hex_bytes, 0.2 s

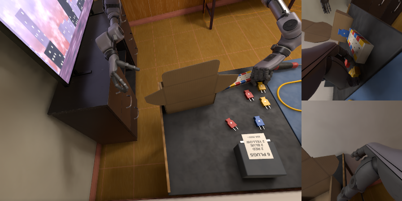R -197 516 454, 77 53 -37, -42 -3 -91, 96, tips 15 -12 123, 26 105 124, 5 106 125, -16 106 122, -40 102 103. L 394 682 460, -3 82 -57, 98 13 13, 18, tips 15 -24 124, 22 -69 126, 5 -43 74, -11 -40 66, -27 -38 60. Base. Camera 700, -17 83 53, 98 20 0

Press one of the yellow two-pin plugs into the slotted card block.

800800800800800800000800800800800800800800800800800800800800800800800800800800800800D2A8008008007FF80C800800800800800800800800800800800800800
